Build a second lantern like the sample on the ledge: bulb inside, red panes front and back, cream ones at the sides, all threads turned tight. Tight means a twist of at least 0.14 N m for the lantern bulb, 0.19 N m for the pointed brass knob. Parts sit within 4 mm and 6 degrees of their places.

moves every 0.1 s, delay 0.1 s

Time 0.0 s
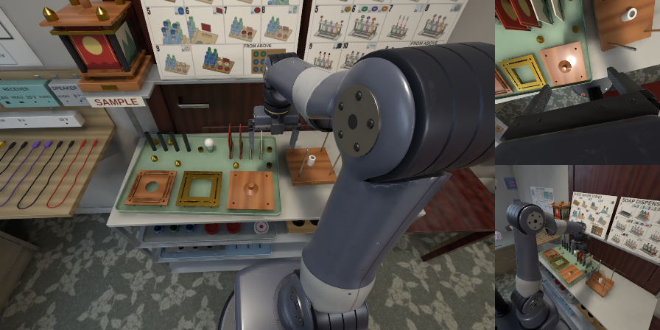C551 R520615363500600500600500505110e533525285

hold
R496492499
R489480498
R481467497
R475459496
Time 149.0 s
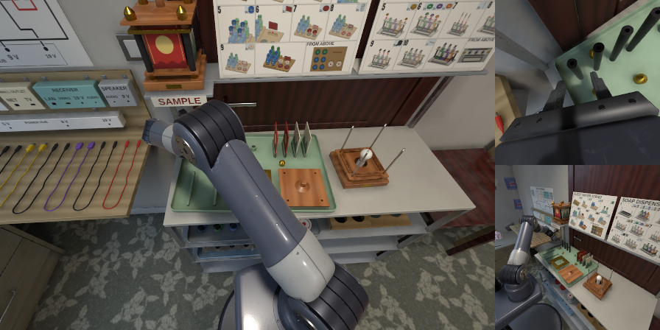C551 R446651404518577561596499473050e485560316

hold
R503499499
hold
hold
hold
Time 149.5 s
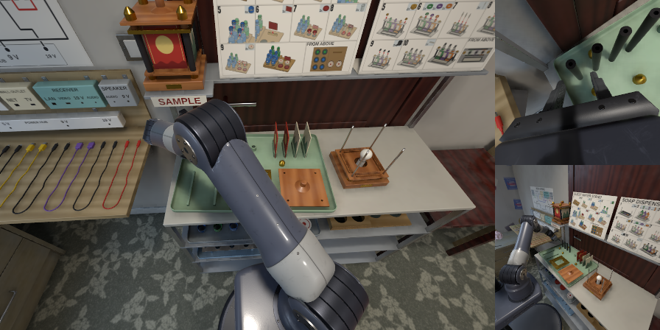C551 R447651404518577561596499473050e486559316

R503505505501499500495
R505512511
R506516513500500500500
R505516513500500500495
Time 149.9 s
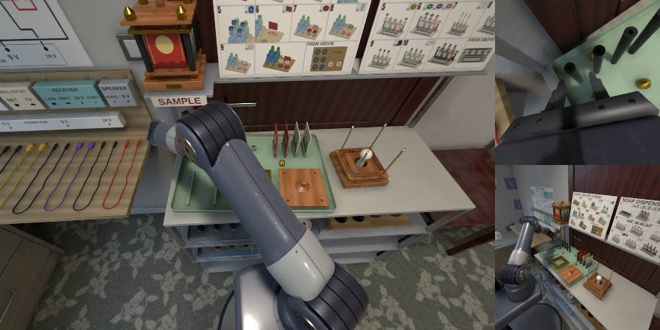C551 R448655408518577562596499473045e485563319

R505513511
R504509507500500500495
R502504503
R501501501500500500497
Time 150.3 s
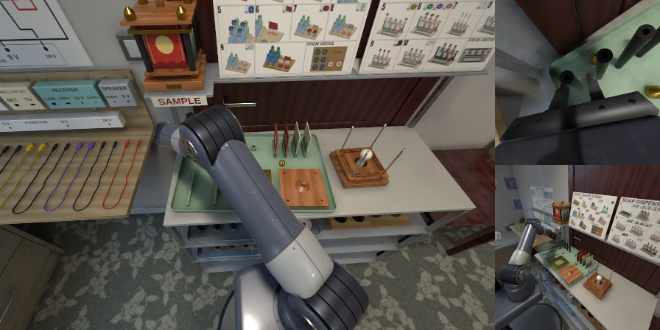C551 R450660411518577562596499473035e485567322

hold
hold
R501499499500500501468
hold
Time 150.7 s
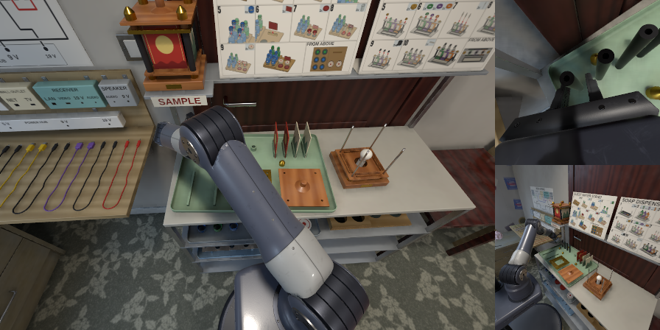C551 R450660411518577562596499473023e485567322

hold
hold
R502499499
hold
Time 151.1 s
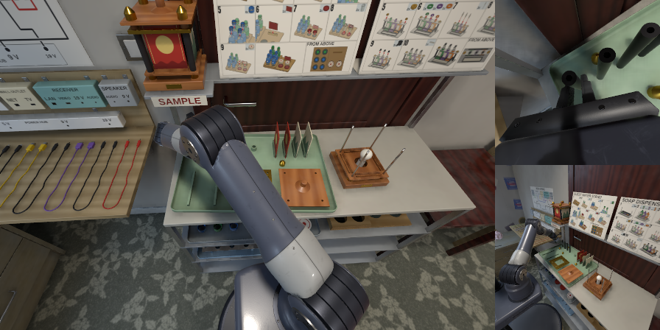C551 R449660411517577562596500473016e485567322

hold
R502491499
R502483499
R502480499
R502481497
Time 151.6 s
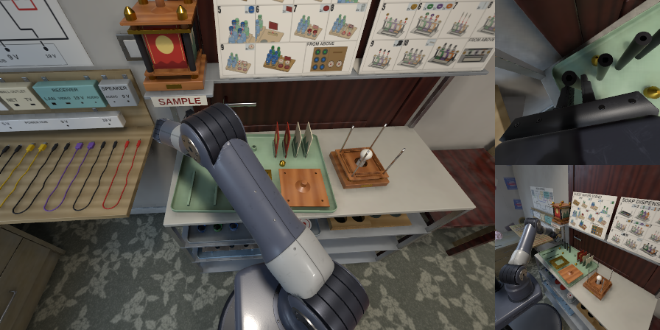C551 R449655411517577562596500473016e486564321

R503480490
R506478483
R519478480500503500500
R534478482500505500500
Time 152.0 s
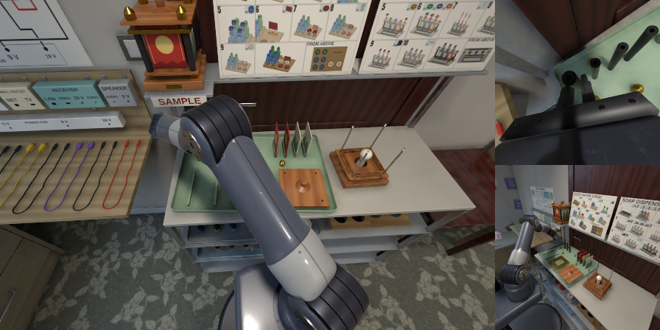C551 R453646406518577562596500472016e490555316

R544480486500506500500
R549482488500507500500
R551484488500508499500
R552483488500507499500
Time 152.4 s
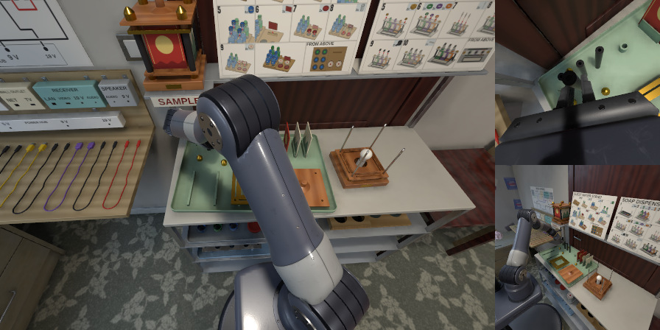C551 R473638400524576560593500463016e501544310

R551483489500507500500
R551483489500507500500
R550484489500507500500
R550484489500508500500
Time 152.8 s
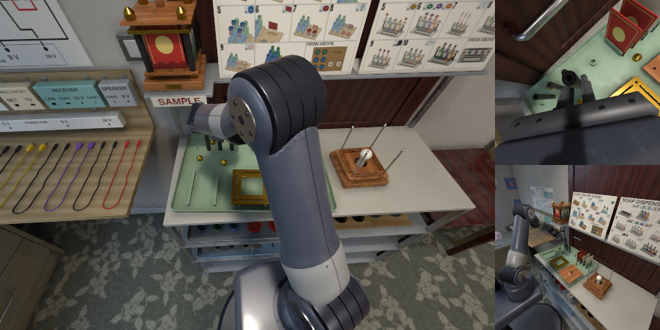C551 R494631395530576557589500454016e512535304

R552483488500508500500
R552483488500507500500
R550483489499507500500
R550483489499507499500
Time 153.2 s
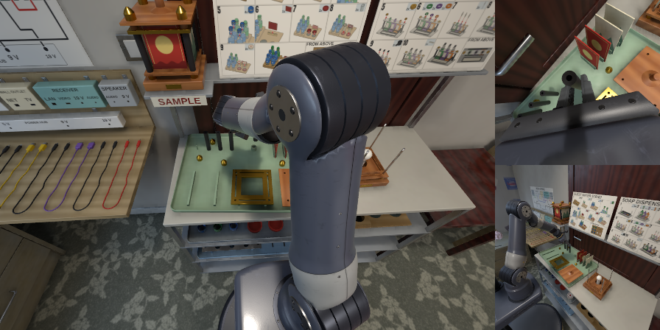C551 R516624390535577553583500444016e523529296

R550484489500507499500
R550484488500508500500
R550484489500508500500
R551484490500507500500
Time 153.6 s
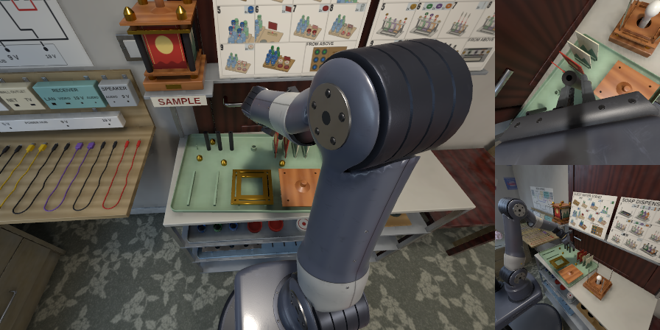C551 R538617385541577549576500436016e531525288

R551485492500507500500
R552486495500507499500
R552489499500508499500
R552492503500508500500
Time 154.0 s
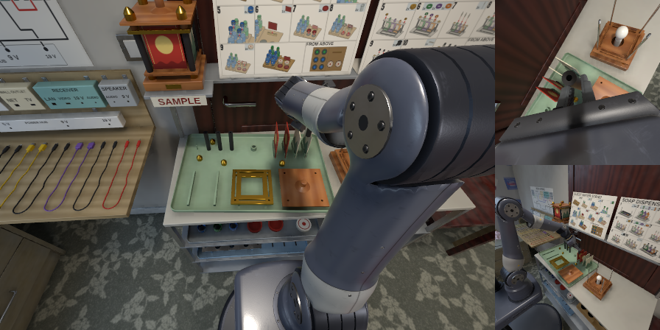C551 R560612383546577544569500428016e536524284

R552495507500508500500
R552496510500508499500
R552497511500507499500
R552497512501507500500
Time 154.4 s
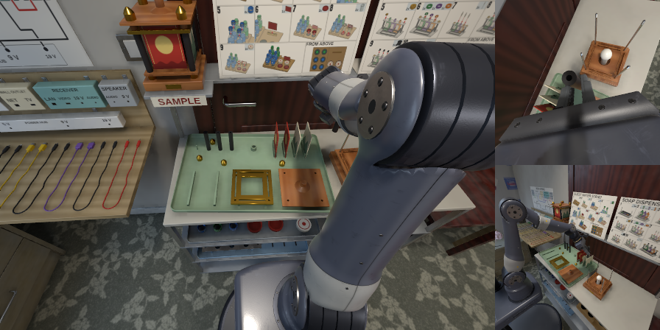C551 R582610386551577538561500421016e541526290

R552497513501508500500
R552497513500508499500
R551498513500507499500
R551498512500507500500
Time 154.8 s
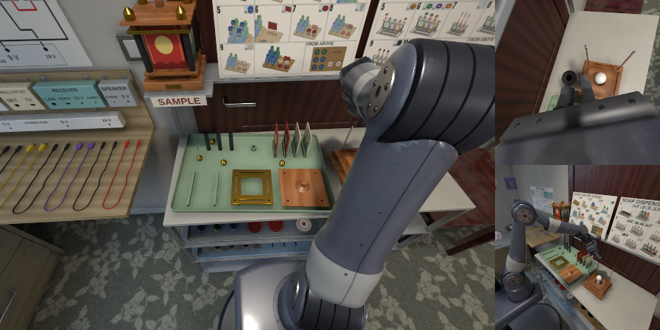C551 R605609392555577533551500414016e548530299

R551497512501507500500
R548498511501507499500
R536504508500506499500
R521509505
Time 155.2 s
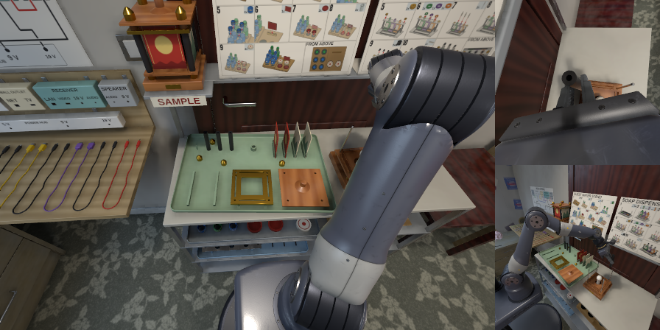C551 R625610396558577527542500409016e557536308

R509506502500501500500
hold
R500499499
hold
hold
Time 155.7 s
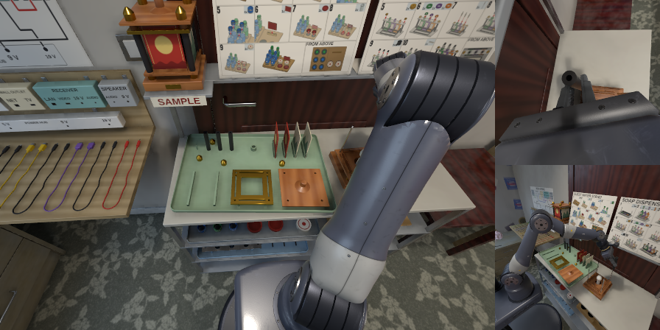C551 R627612397558577527542500409016e558537310

hold
R499499499
R498500499
hold
R499499499
hold
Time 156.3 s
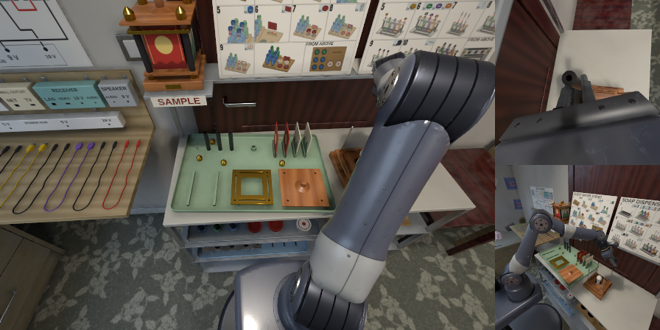C551 R627612397558577527542500409016e558537309

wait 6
R500503499
R500507499501500499500
R500508499
R500506499
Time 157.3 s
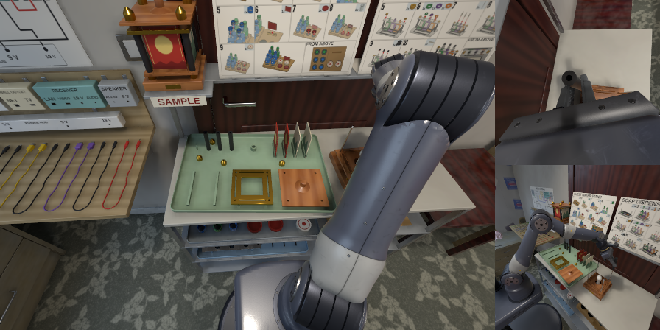C551 R627614397558577527542500409016e558537310

R500503499
hold
hold
hold
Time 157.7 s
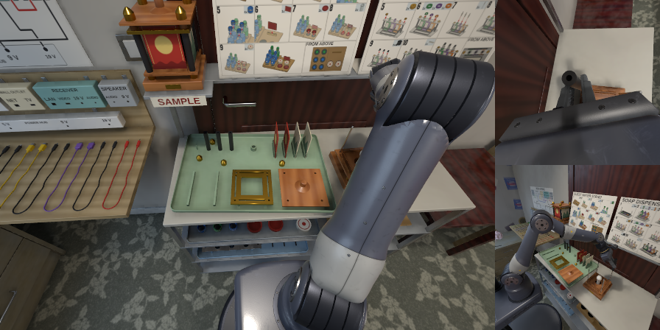C551 R627615397558576527542500409016e558538310

R500510500
R500522500
R500529499
R500530499500500500500
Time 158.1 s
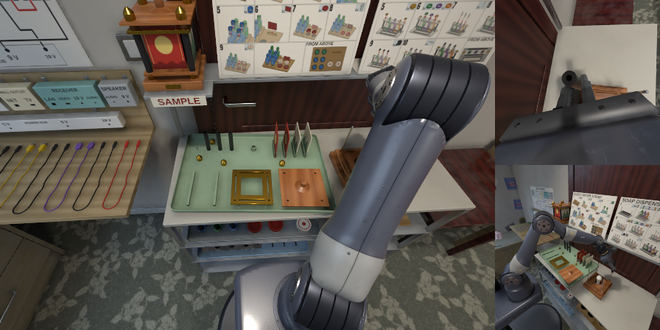C551 R627623397559576527542500409016e560540313

R500532499
R500532500
R499532499
R499531499
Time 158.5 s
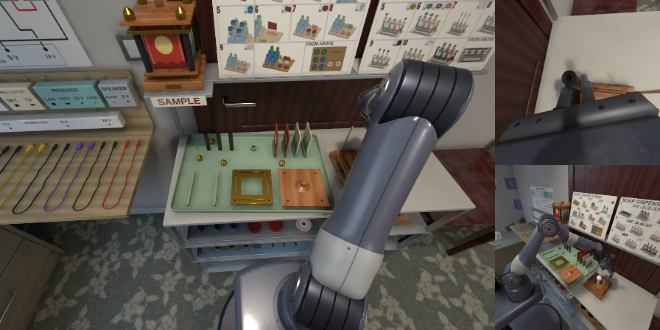C551 R627637397558577527541500409016e562544318

R500525499
R500519499
R499514499
R499510499
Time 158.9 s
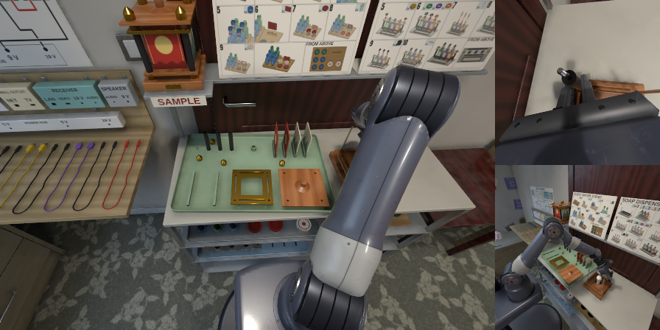C551 R627647397558577527542500409016e564548322

R500505499
hold
hold
R500500499500500500512
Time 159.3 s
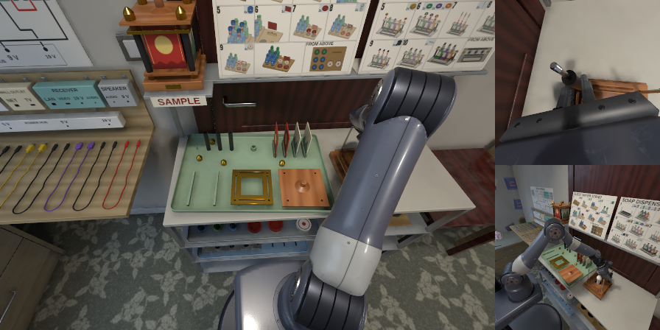C551 R627648397558577527542500409016e564549322

hold
hold
hold
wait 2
R500486500500500500504
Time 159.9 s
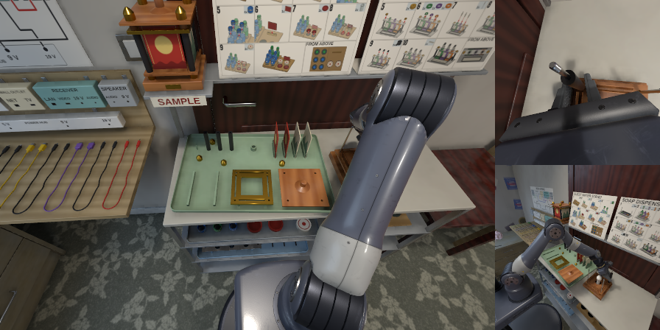C551 R627648397558577527542500409028e564549322

R499473500
R498465498
R495463497500499500500
R483462493500496500500
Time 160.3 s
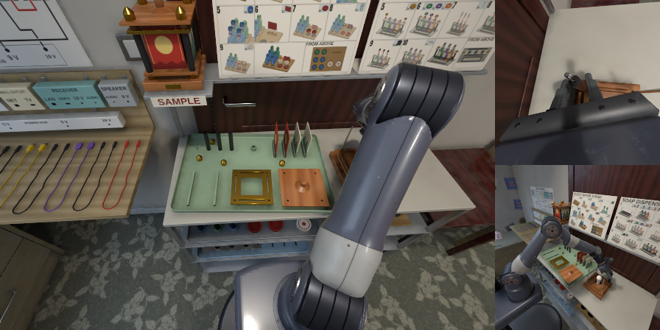C551 R626637397558577527542500409032e561543317

R469464488500493500500
R462464484500492500500
R461466484500492500500
R457471487500490500500
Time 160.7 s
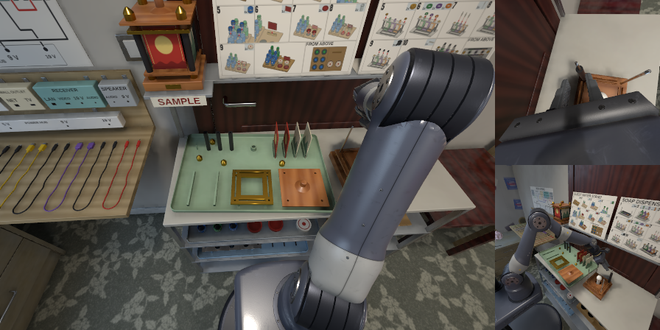C551 R613621392555576533551500414032e552532303

R452479490500489500500
R449493496500489500500
R446505502499488500500
R446512505499488501500
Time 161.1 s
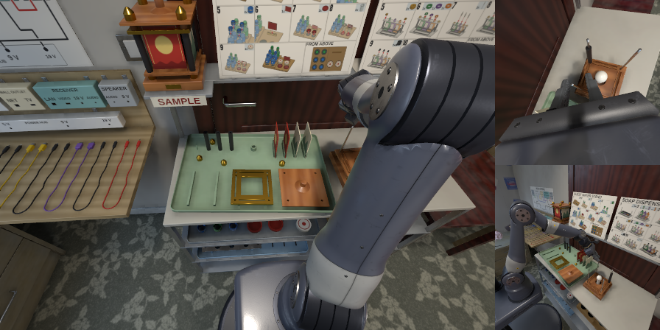C551 R592615389550576542564500423032e544527294

R446513506500488501500
R446513505500488500500
R445513505500488500500
R446512505500488501500
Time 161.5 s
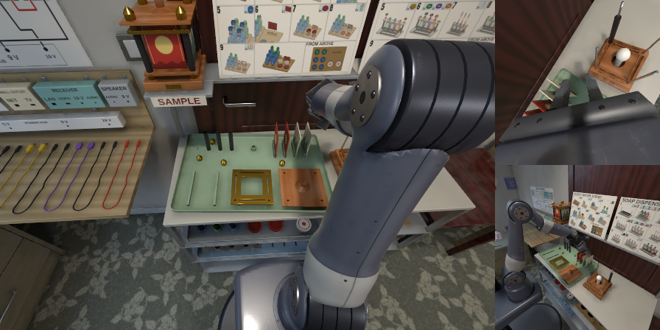C551 R568620392542576549577499436032e538527294

R446512505500488501500
R447512505500488501500
R446513505500488500500
R446513505500488500500
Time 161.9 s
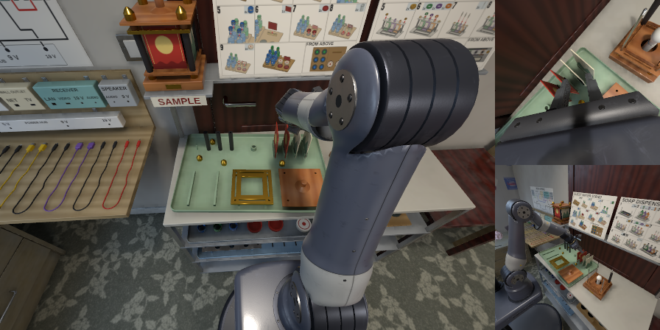C551 R545626395532577556587500451032e532528297

R446512505500488501500
R446511505500488501500
R446512504500488500500
R446512504500488500500
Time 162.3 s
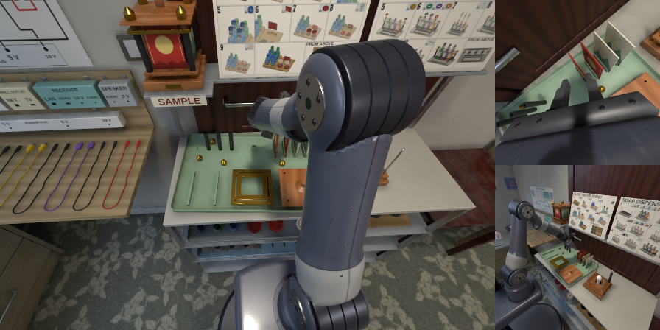C551 R521631397522577561594499467032e525531301

R446512504500487501500
R446511505500488501500
R447511504500488500500
R446512504500488500500
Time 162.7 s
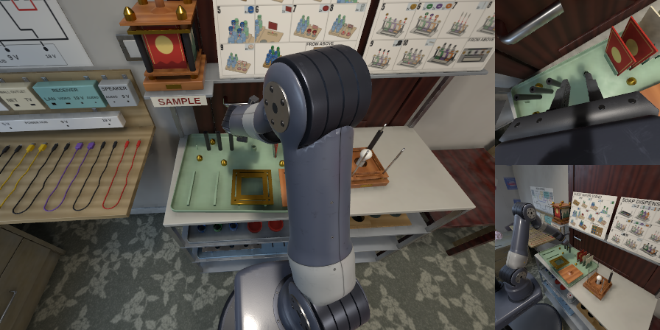C551 R497636400511577563599499484032e516535306

R446512504500488501500
R445512504500487501500
R448511503500488500500
R457509503500490500500
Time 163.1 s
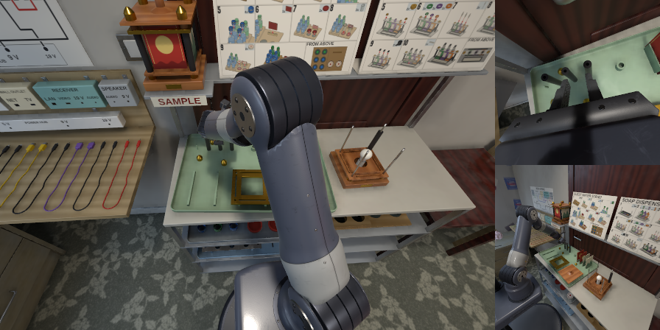C551 R473642402499577564600499503032e506542311

R469506502500493501500
R485502501500496501500
hold
R501499499
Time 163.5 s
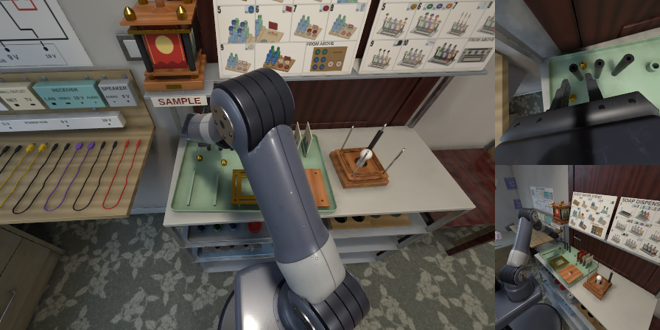C551 R462644403493577564599499511032e503544312

hold
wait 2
R502499499
R503499499
hold
